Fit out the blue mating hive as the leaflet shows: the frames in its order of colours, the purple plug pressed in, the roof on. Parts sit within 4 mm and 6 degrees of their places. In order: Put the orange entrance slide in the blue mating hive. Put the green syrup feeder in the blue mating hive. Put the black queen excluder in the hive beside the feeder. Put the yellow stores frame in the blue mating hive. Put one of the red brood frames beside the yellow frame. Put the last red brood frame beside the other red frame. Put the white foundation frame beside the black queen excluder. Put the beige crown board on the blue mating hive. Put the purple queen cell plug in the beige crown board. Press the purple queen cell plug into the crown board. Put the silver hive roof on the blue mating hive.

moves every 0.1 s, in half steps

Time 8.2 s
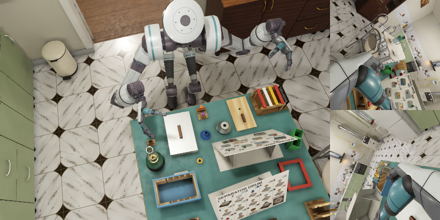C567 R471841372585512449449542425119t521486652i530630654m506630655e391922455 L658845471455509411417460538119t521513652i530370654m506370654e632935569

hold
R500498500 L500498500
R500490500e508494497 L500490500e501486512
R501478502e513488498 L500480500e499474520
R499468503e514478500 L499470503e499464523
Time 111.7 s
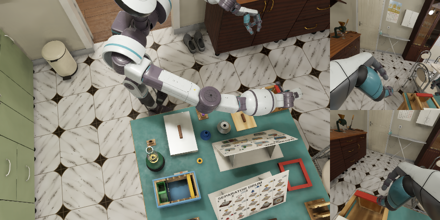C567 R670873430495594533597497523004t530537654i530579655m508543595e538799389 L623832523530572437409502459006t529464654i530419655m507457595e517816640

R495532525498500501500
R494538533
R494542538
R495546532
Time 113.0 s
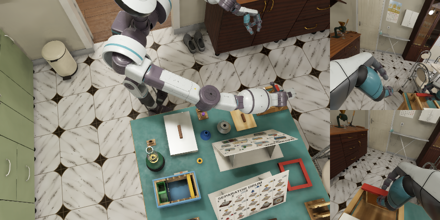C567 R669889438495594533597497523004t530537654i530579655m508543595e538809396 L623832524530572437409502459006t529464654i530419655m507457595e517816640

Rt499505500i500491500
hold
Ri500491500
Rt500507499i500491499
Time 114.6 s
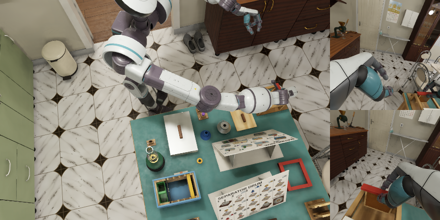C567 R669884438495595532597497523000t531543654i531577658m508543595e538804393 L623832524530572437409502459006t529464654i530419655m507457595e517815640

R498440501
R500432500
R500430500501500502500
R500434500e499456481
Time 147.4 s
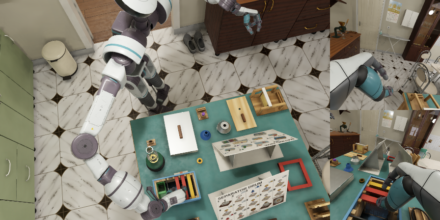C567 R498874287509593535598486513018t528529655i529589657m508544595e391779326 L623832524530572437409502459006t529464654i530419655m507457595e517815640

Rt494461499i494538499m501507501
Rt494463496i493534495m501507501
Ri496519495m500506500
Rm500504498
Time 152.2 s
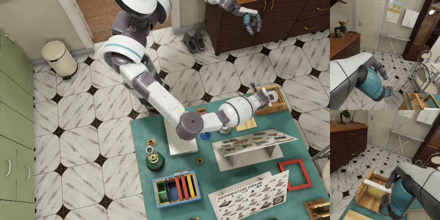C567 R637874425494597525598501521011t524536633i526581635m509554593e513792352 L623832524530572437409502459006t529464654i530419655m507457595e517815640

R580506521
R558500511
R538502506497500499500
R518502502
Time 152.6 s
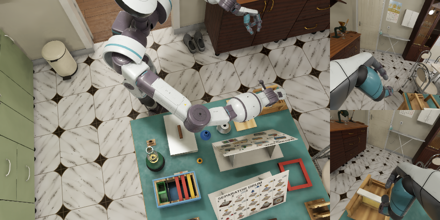C567 R648874428494597524598501522011t524536633i526581635m509554593e522795363 L623832524530572437409502459006t529464654i530419655m507457595e517815640

R507502500
hold
hold
hold
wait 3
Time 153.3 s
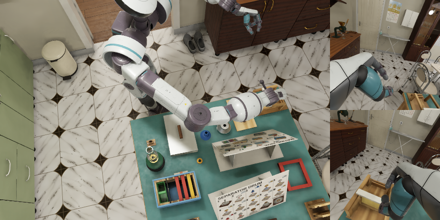C567 R648874428494597524598501521011t524536633i526581635m509554593e523796364 L623832524530572437409502459006t529464654i530419655m507457595e517815640

R502500499
hold
hold
hold
R500510507
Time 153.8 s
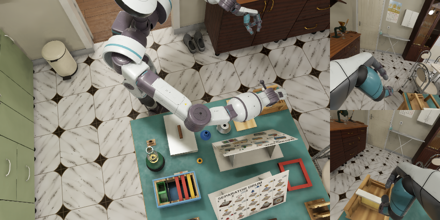C567 R649874427494597524598501521011t524536633i526581635m509554593e523796364 L623832524530572437409502459006t529464654i530419655m507457595e517815640

R499520513
R496534522
R497540524e505512511
R496546527e507516514
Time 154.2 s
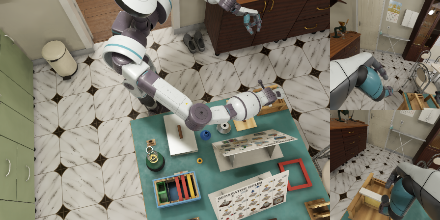C567 R648881432494597524598501521011t524536633i526581635m509554593e524798366 L623832524530572437409502459006t529464654i530419655m507457595e517815640

R496548522501502497500e506520515
R497542517e502520513
R498534508e502518511
R498530504
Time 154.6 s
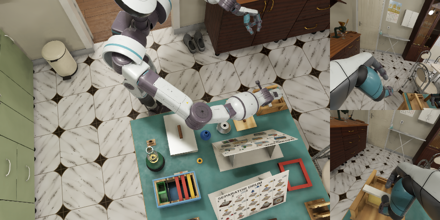C567 R648888435495597524598499521011t524536633i526581635m509554593e525802369 L623832524530572437409503459006t529464654i530419655m507457595e517815640

R498526501
R502510499500500500500
hold
hold
hold
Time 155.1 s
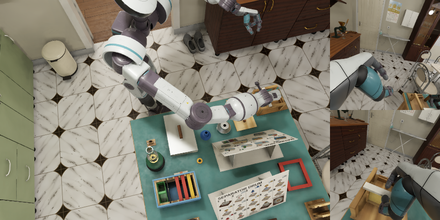C567 R648891435495597524598500521011t524536633i526581635m509554593e525804369 L623832524530572437409502459006t529464654i530419655m507457595e517815640

Rt500502500i500499500
Rt500505500i500495500
hold
Ri501495500
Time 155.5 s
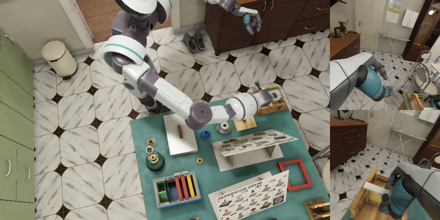C567 R648891435495597524598500521005t524540633i526577635m509554593e525804369 L623832524530572437409502459006t529464654i530419655m507457595e517815640

Rt500497500i500500501
Rt500501499i500497499m500500499
Rt501505497i501494497m500500496
Rt501509496i502491495
Rm500500496
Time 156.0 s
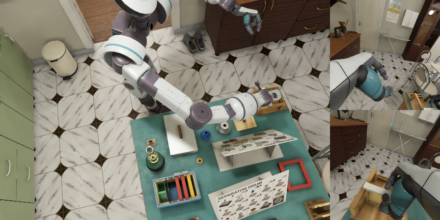C567 R648891435495597524598500521004t525540632i527575635m509554589e525804369 L623832524530572437409502459006t529464654i530419655m507457595e517815640

Rt501510497i502490496m500500496
Rm500500496
Rm500500496
Rm500500496
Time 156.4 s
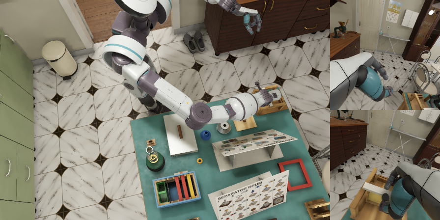C567 R648891435495597524598500521004t525540633i527575636m509554585e525804369 L623832524530572437409502459006t529464654i530419655m507457595e517815640

hold
R500496500m500500496
R500488500
R500476500
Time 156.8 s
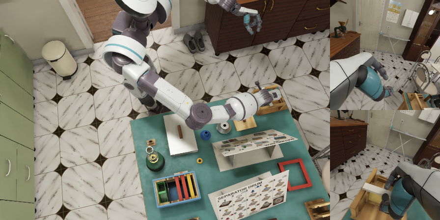C567 R648890435495597524598500521004t525540633i527575636m509554580e525804369 L623832524530572437409502459006t529464654i530419655m507457595e517815640

R500466500m500501499
R500458500
R500446500e502466489
R501436502e501458487
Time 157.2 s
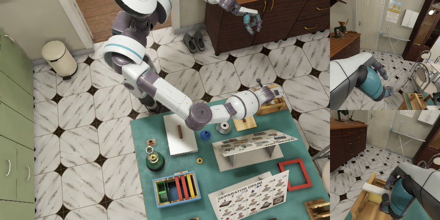C567 R648880435495597524598499520004t525540633i527575636m509555579e524799367 L623832523530572437409502459006t529464654i530419655m507457595e517815640

R502430499e498458487
R498434501e497466488
R499436498e498466489
R500444500e499472491
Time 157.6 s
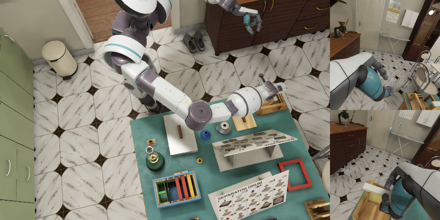C567 R648867435496597524598499520004t525540633i527575636m509555579e524791364 L623832524530572437409502459006t529464654i530419655m507457595e517815640

R500460500e501480494
R501476502
hold
R500496500
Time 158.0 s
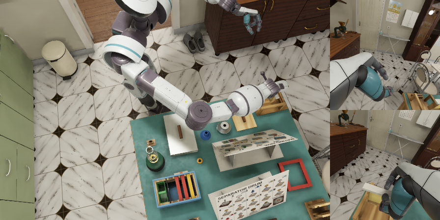C567 R648862435495597524598500520004t525540633i527575636m509555579e524788363 L623832524530572437409502459006t529464654i530419655m507457595e517815640

hold
hold
R489496498
R474492498
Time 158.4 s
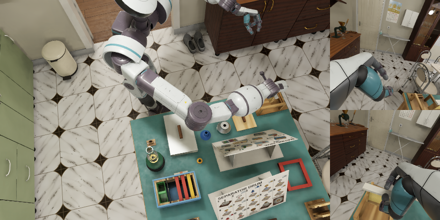C567 R647862435495597524598500521004t525540633i527575636m509555579e523788363 L623832524530572437409502459006t529464654i530419655m507457595e517815640

R454486493
R437480489
R418476483e447470439
R405474478501500502500e435466433
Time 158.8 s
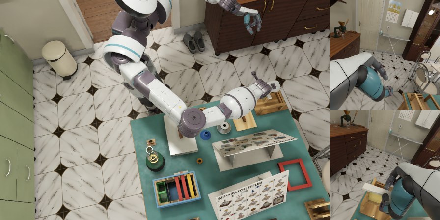C567 R633858432496597524598499520004t525540633i527575636m509555579e515784353 L623832524530572437409502459006t529464654i530419655m507457595e517815640

R395474470e424470431
R393476464e417478431
R394478458e412482434
R395482453e408486436
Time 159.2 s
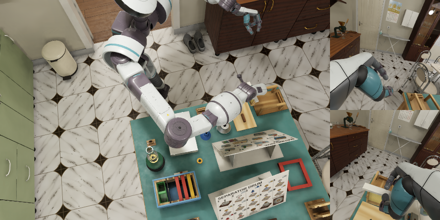C567 R614854426496597524598499520004t525540633i527575636m509555579e498779340 L623832524530572437409502459006t529464654i530419655m507457595e517815640

R397480449501502502500e405486441
R398484446e400488445
R400486442e399490450
R403486440
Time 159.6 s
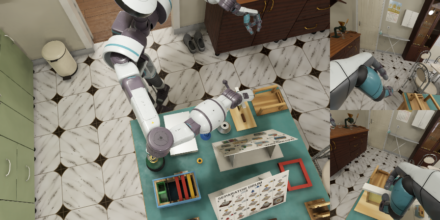C567 R591850414497597524598498519004t525540633i527575636m509555579e478776328 L623832524530572437409502459006t529464654i530419655m507457595e517815640

R404490437
R405490434
R407490430e384494472
R408492429502502503500e383494478
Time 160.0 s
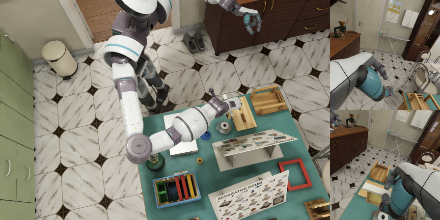C567 R572848401497597525598499519004t525540633i527575636m509555579e454776321 L623832523530572437409502459006t529464654i530419655m507457595e517815640

R410492428e382496483
R412496427e381502489
R415494425e380502494
R416494422
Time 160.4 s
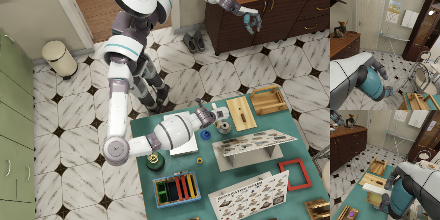C567 R554847386496597525598499518004t525540633i527575636m509555579e430776319 L623832524530572437409502459006t529464654i530419655m507457595e517815640

R414500420499500503500
R418498418
R419500417501502502500
R421500416501502502500
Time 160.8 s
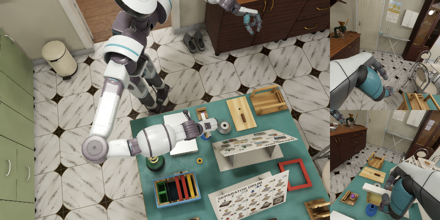C567 R539847372496597525599499517004t525540633i527575636m509555579e406777322 L623832524530572437409502459006t529464654i530419655m507457595e517815640

R423500412
R425502411
R427506410
R429506410t502510495e424508527
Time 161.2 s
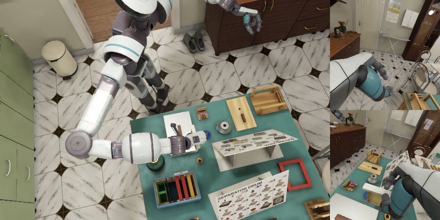C567 R522847352496597526599500516004t525540633i527575636m509555579e387777328 L623832524530572437409502459006t529464654i530419655m507457595e517815640

R431506409498502501500
R434506407
R435510404
R439510403501502502500
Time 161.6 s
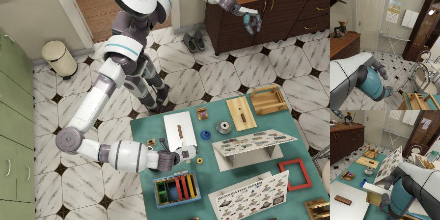C567 R508848333497597526599499515004t525540633i527575636m509555579e375779333 L623832524530572437409502459006t529464654i530419655m507457595e517815640

R443512401e470506516
R447514401e481510511
R450516398e493510504
R454520396
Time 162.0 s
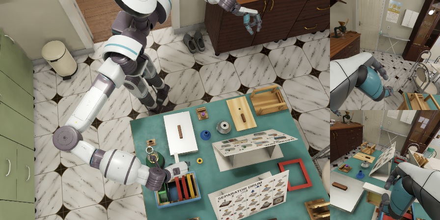C567 R498851316497596526599500515004t525540633i527575636m509555579e371780336 L623832524530572437409502459006t529464654i530419655m507457595e517815640

R461520396
R469520400498502501500
R476522412
R484518426
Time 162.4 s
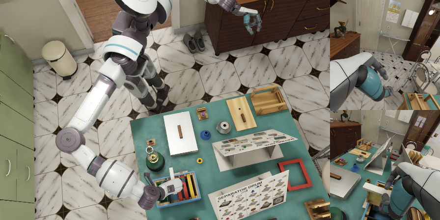C567 R490855294497596527599500514004t525540633i527575636m509555579e374780334 L623832523530572437409502459006t529464654i530419655m507457595e517815640

R490514446
R494510463
hold
R498502494
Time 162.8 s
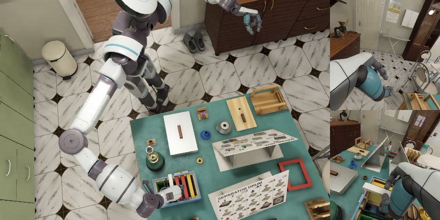C567 R489857287496596526599500514004t525540633i527575636m509555579e378780332 L623832523530572437409502459006t529464654i530419655m507457595e517815640

hold
hold
hold
R500510500
R500524500
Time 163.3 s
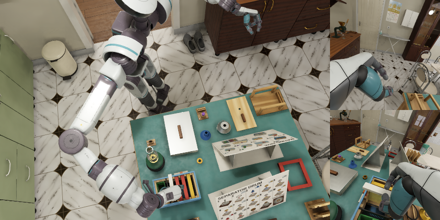C567 R489858287496597526599500514004t525540633i527575636m509555579e378780332 L623832524530572437409502459006t529464654i530419655m507457595e517815640

R500536500497498499500
R500542500
R502546499496498498500
R500548500
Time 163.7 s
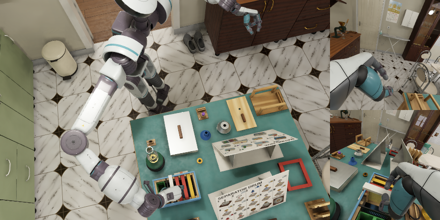C567 R489866287496597525599500515004t525540633i527575636m509555579e380780331 L623832524530572437409502459006t529464654i530419655m507457595e517815640

R499548498496500498500
R499546498
R500546500497498499500
R500544500497498499500
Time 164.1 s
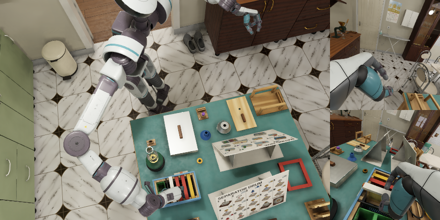C567 R489876287497597523599499516004t525540633i527575636m509555579e383780329 L623832524530572437409502459006t529464654i530419655m507457595e517815640

R500538500497498499500
R500530500
R500522500
R500516500
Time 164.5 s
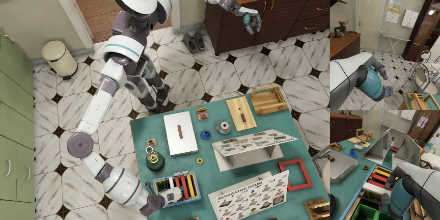C567 R489882287497598522599499517004t525540633i527575636m509555579e385780328 L623832523530572437409502459006t529464654i530419655m507457595e517815640

R498510501
R499506503
R498504504
R499504506
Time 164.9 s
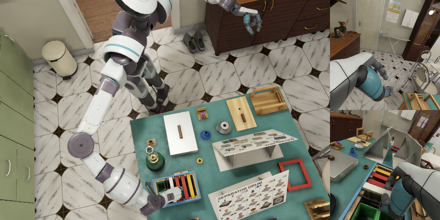C567 R489884287497598522599499517004t525540633i527575636m509555579e386780328 L623832523530572437409502459006t529464654i530419655m507457595e517815640

R499504503502500499500
R500502500503500501500
R500504500506500501500
R500504500
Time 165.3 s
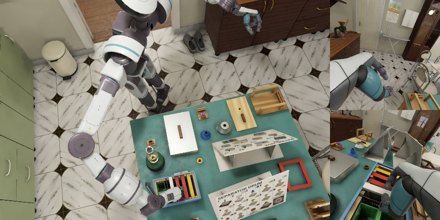C567 R489885288497597523599499517004t525540633i527575636m509555579e387780328 L623832523530572437409502459006t529464654i530419655m507457595e517815640

R502510499503500501500
R502514499503500501500
R501518497504500502500
R501516497
